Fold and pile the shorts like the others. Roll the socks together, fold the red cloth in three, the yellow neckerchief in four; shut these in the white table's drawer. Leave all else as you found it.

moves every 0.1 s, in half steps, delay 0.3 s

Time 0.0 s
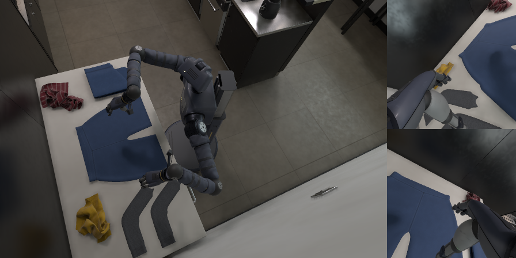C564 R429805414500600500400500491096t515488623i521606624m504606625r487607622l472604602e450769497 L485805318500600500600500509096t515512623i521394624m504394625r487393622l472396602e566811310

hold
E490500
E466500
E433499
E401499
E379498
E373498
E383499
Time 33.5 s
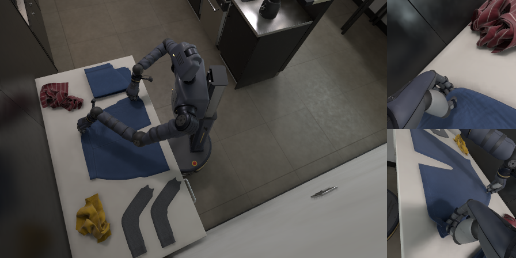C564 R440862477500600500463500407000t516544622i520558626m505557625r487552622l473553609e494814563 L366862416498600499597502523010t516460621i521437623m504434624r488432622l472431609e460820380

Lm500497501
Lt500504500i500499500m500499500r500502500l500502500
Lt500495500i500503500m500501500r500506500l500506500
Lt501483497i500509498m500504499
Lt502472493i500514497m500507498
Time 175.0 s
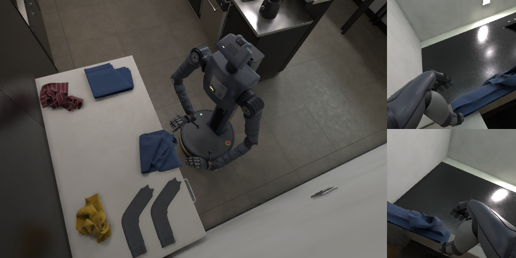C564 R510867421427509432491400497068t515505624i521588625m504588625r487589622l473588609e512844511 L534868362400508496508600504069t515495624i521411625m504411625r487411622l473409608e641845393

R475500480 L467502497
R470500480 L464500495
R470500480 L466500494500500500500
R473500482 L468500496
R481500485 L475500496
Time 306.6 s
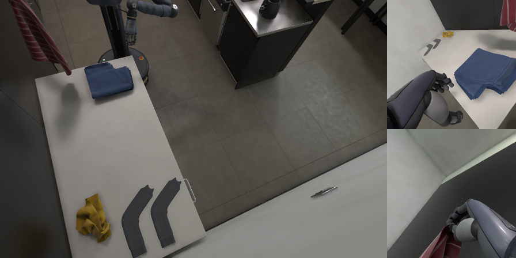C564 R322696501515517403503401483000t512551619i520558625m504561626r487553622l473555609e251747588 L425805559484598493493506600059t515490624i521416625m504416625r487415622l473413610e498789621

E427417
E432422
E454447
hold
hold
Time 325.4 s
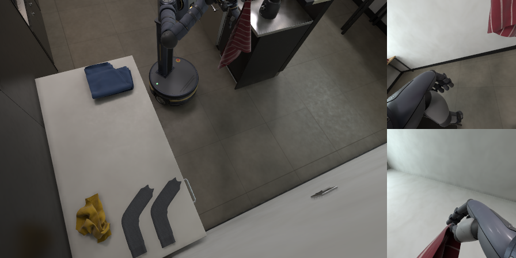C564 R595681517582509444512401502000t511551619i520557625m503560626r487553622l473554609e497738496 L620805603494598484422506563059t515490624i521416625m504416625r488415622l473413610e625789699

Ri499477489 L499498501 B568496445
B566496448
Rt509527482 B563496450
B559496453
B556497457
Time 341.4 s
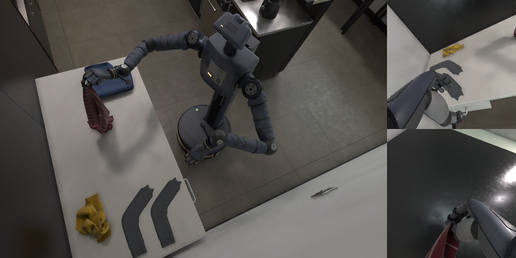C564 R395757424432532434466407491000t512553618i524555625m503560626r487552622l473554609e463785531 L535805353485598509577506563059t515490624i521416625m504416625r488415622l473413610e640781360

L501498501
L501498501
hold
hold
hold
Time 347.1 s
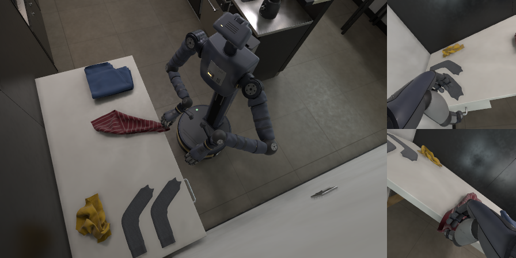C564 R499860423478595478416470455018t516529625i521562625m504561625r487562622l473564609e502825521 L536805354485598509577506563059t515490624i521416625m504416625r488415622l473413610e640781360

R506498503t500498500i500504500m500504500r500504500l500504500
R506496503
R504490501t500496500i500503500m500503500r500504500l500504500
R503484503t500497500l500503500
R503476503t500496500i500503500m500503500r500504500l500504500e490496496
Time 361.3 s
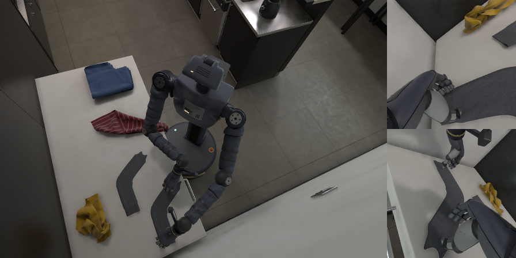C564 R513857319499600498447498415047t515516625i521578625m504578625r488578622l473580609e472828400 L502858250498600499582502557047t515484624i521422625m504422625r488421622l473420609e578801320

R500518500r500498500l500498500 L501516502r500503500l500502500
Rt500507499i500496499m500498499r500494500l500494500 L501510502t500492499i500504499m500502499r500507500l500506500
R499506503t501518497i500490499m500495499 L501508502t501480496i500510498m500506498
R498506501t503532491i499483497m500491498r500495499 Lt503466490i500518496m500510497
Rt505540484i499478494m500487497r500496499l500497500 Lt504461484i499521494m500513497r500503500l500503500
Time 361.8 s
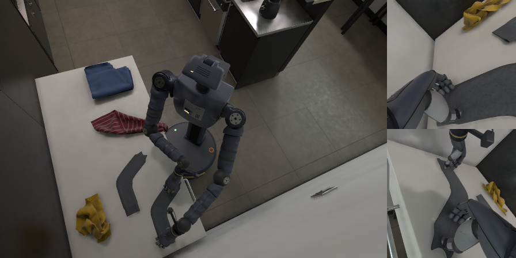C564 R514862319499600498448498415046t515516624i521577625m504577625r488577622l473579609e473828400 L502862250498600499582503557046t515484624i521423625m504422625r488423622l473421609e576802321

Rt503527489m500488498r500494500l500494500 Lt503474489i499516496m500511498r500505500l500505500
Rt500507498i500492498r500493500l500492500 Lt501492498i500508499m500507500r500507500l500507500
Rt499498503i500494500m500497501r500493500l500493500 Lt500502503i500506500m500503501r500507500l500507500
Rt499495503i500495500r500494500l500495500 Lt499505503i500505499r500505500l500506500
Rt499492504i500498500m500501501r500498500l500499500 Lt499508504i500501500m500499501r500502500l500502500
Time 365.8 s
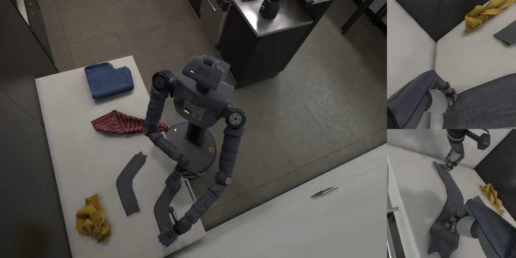C564 R514858319498600495448495415000t512552622i520550625m503550625r487550622l472552609e473828400 L502857250496600497582505557000t514454621i520448626m505452624r488450622l472448610e579802320

R487472505t500483503i500505500m500508502r500504500l500504500 L500472504m500494500r500495500l501496500
R482472505t500486501i500509500m500511501r500509500l500508500 L497474506500496500500t500507500i500494500m500493500r500494500l500493500
R476474506502498499500t500495500i499503500m500505500r500504500l500504500 L498472508500496500500t501505501i500496500m500494500r500495500l500493500
R471474509t500493501i499506500m500507500r500507500l500507500 L499474510502496499500t501505501i500496500m500495500r500495500l500494500
R467474511t500495500 L499474510502496499500t500505500i500495500m500494500r500494500l500494500
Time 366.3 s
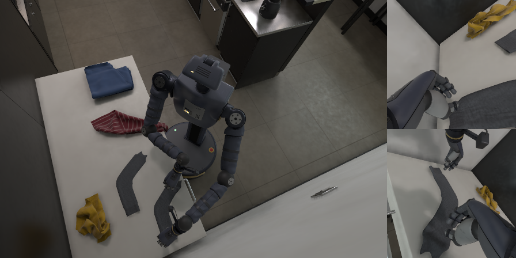C564 R511851320498600495448495415011t515534624i522560626m504559625r488560622l472563609e471827399 L501851251496600497581505558016t514469624i521437625m504438625r488437622l473437610e581801319

R464476513t500493500i500506500m500506500r500506500l500506500e467490507 L497476511500494500500t500504500
R459478513502498499500 L495476512500494500500t500504500i500495500m500496500r500496500l500496500
R455478514t500495500i500506500m500505500r500505500l500505500 L496478514502492499500t500504500i500496500m500497500r500497500l500497500
R450480517502498499500t500496500i500505500m500504500r500505500l500504500 L495480516502492499500t500506500i500495500m500495500r500495500l500495500
R445480517t500495500i500505500m500505500r500505500l500505500 L496480518501492497500i500496500
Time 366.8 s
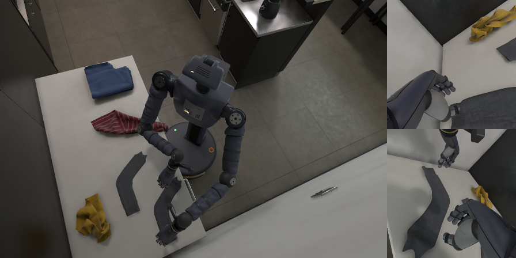C564 R503844323498600496448496414029t515525624i521569626m504569625r487569622l472572609e465825400 L501844253496600497578505562031t515476624i521430626m504430625r488429622l472427610e584800319

R442482519503496501500t500495500i500504500m500505500r500505500l500505500 L496482518501490497500t500505500i500495500m500495500r500495500l500495499
R438484521t501495500i500504500m500505500r500505500l500505500 L495482519502490499500t500504500m500496500r500496500
R434486521502498499500t501495500i500504500m500504500r500505500l500504500 L494486522502490499500t500505500i500495500m500495500r500495500l500495500
R430488523502498499500t500495500i500505500m500504500r500504500l500504500e448488538 L494488522502490499500t500504500m500496500r500496500l500496500
R427488525502496499500t500495500i500505500m500505500r500504500l500505500 L495490524502488499500t500505500i500495500m500495500r500495500l500495500
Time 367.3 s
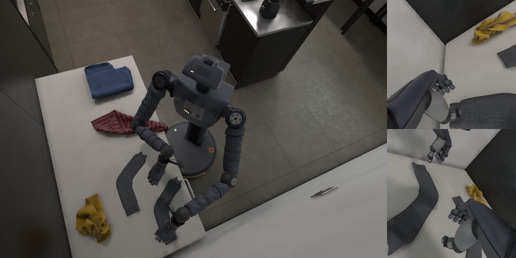C564 R489839327499600498451497413044t514518624i521576626m504576625r487577622l472579609e454824405 L500838257498600498573503568045t515483624i521423626m504423625r488423622l473421609e585800318

R422490525t500495500i500505500m500505500r500504500l501504500 L493490524501488497500t500504500
R422494525502498499500t500495500i500505500m500505500r500505500l501504500 L493492524501488497500t500505500i500495500m500496500r500496500l501499501
R430496523502498499500 L494496522502488499500r500497500l500500501
R442496519502498499500t500497500i500503500m500503500r500503500l500502500 L496498518502490499500t501503500m500497500r500497500l500499500
R457498513502498499500l500501500 L496500514502494499500l500497499
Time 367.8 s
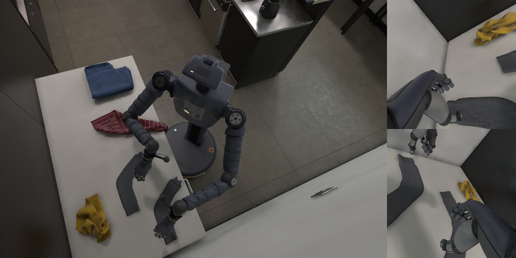C564 R469836333499600499453499412058t515510624i521583626m504584625r487584622l472586609e441821416 L498835264499600499566501576058t514490624i521417626m504417625r488416622l473414609e586800319

R471500509 L499500510502496499500l500497499e501496497
L500500504
hold
R500500500
hold
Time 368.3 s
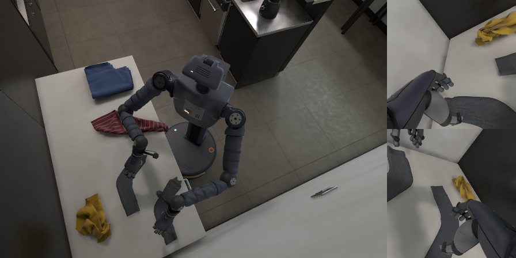C564 R457835337500600500454500411065t515507624i521587626m503587625r487587622l473589609e434818425 L497835268500600500560500580064t515493624i521414626m504413625r487413622l473411609e585801319

B498500499
B489500493
B476500484
B462501474
L502492511 B450502467
B442502463
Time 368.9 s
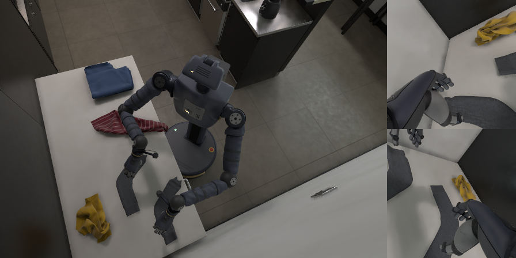C564 R457836339500600500454501411065t515507624i521587626m503587625r487587622l473589609e434818427 L497836268500600500560500580064t515493624i521414626m504413625r487413622l473411609e585801320

R500498504 B439502462
L502500499 B439502461
B442502463
B449502468
B460501475
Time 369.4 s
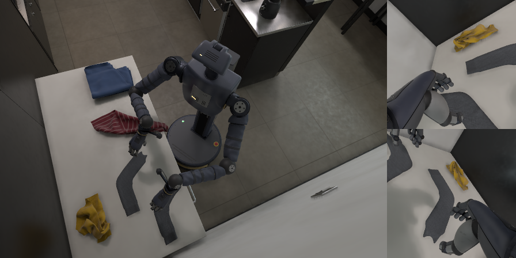C564 R461835378500600500442500418065t515507624i521587626m503587625r487587622l473589609e452818472 L491835303500600500571500571064t515493624i521414626m504413625r487413622l473411609e586801344

B473501483
R498502491 L500506492 B487500493
hold
hold
hold
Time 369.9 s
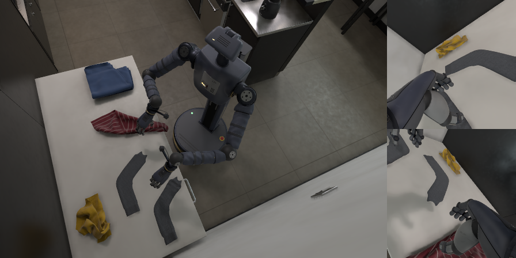C564 R467835405500600500435500424065t515507624i521587626m503587625r487587622l473589609e465818495 L491834328500600500577500564064t515493624i521414626m504413625r487413622l473411609e587801356

hold
R503498503
hold
hold
hold
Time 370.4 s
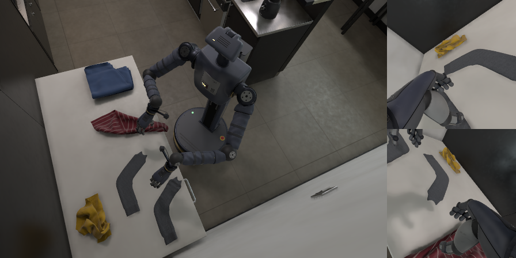C564 R467835404500600500435500424065t515507624i521587626m503587625r487587622l473589609e466818495 L491835327500600500577500564064t515493624i521414626m504413625r488413622l473411609e588801357

hold
hold
R500508500e500508500 L500508500e500508500
R500522500e500522500 L500522500e500522500
R500534500e500536500 L500536500e500536500
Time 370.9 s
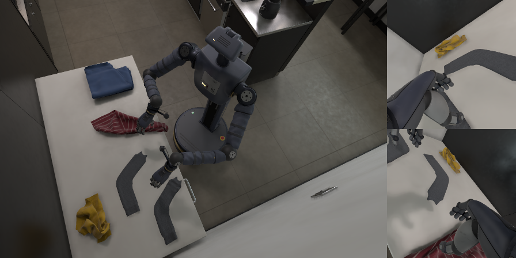C564 R467835405500600500435500424065t515507624i521587626m503587625r487587622l473589609e466818496 L491835327500600500577500564064t515493624i521414626m504413625r488413622l473411609e588801357

R500536500e500536500 L500536500e500536500
R500524500e499526499 L500524500e500526500
hold
hold
hold
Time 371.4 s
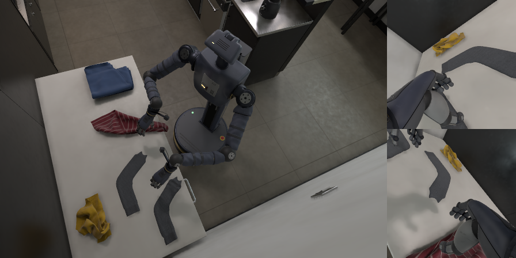C564 R467842404500600500435500424065t515507624i521587626m503587625r487587622l473589609e466825496 L491842327500600500577500564064t515493624i521414626m504413625r488413622l473411609e588808357

R500502500
hold
R499502496 L501502499
R496500487500498500500 L503500494
R491500473500494500500 L506500489
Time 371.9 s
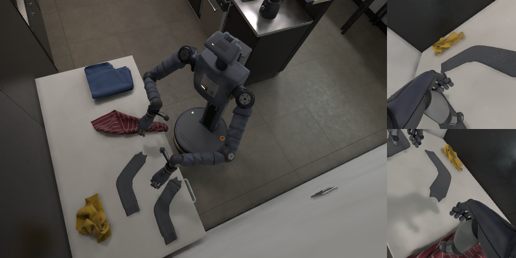C564 R467843404500600500435500424065t515507624i521587626m503587625r487587622l473589609e466825496 L491843327500600500577500564064t515493624i521414626m504413625r487413622l473411609e588808357

R486502458500492500500 L511500485500498500500
R484504444499490501500 L512502481
R479506433499490501500 L515502475500496500500
R475510425499490501500 L518504470500492500500
R474514424499490501500 L520506468500490500500
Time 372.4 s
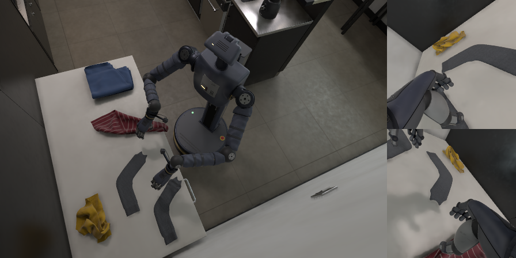C564 R466843399500600500438500422065t515507624i521587626m503587625r487587622l473589609e466825491 L492843325500600500577500564064t515493624i521414626m504413625r487413622l473411609e589808356

R474516424499490501500 L520506468500490500500
R474518424499492501500 L520506468500488500500
R472520425499494501500 L520506465500488500500
R473522427 L520508465500486500500
R472524428 L521512464499484499500
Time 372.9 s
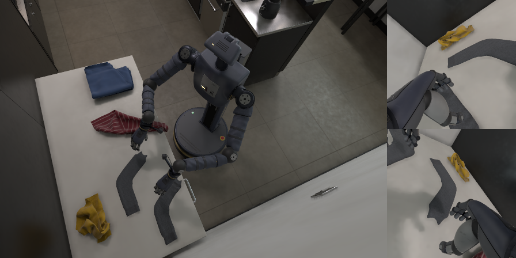C564 R458847378500600500446500416065t515507624i521587626m503587625r487587622l473589609e468821474 L497844317500600500571500570064t515493624i521414626m504413625r487413622l473411609e592808355

R473528429 L521520464497482500500
R473530435 L520524465499480501500
R477530442 L517526471499478501500
R481526455 L514522477500480500500
R486520467 L511518482500486500500
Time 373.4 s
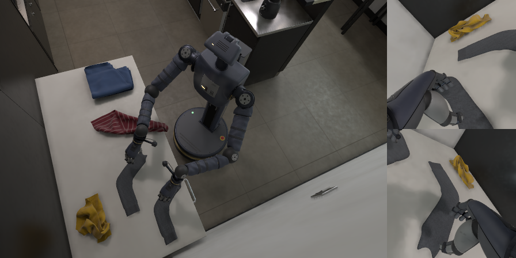C564 R452853360500600500448500415065t515507624i521587626m503587625r487587622l473589609e472816460 L502847308500600500562500579064t515493624i521414626m504413625r488413622l473411609e593808355

R490516480 L508512488499490501500
R496514490
R499516499
R500518500
R499516501
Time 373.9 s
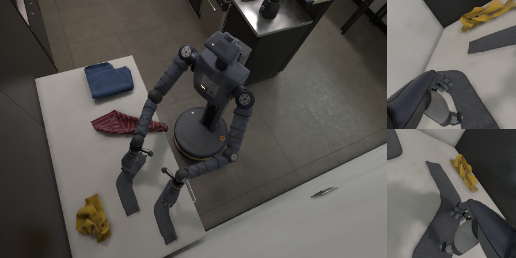C564 R447859349499600500448500415065t515507624i521587626m503587625r487587622l473589609e478809448 L505852302499600499549501587064t515493624i521414626m504413625r488413622l473411609e592810356

hold
R501504501
Rm501500500
hold
hold
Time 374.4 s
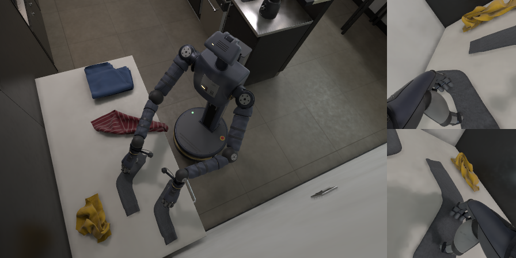C564 R447862349499600499448499415066t515507624i521587626m503587625r487587622l473589609e480810448 L506853302499600499549501587064t515493624i521414626m504413625r488413622l473411609e592810356

R504504507500502500500
R509504513500506500500
R515504522500508500500m500499500
R522504526499510499500e489526532
R527504532500514500500e488530538
R531504537500516500500e493532536
R535504538500518500500t501499500
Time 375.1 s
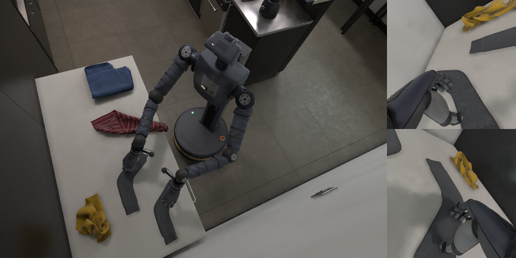C564 R449862351499600499445499417065t515507624i521587626m504587625r487587622l473589609e479813451 L506853302499600499549501587064t515493624i521414626m504413625r488413622l473411609e592810356

R537506537501518499500
R537506537501518499500
R538506536500518500500
R540504534500516500500m499500500
R541506533501516499500
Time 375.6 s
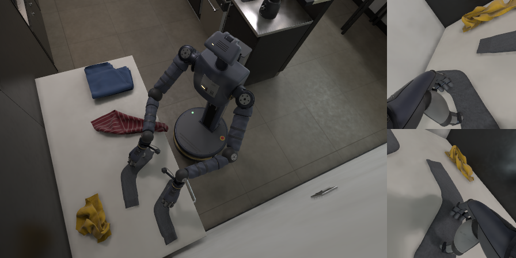C564 R457862360499600499433499425065t515507624i521587626m504587625r487587622l473589609e477820459 L505852302499600499549501587064t515493624i521414626m504413625r488413622l473411609e592810356

R540506531503518500500
R543506529501518501500
R543506529500516500500
R543506529500516500500t500498500
R544506527501518499500m501500500e517516506
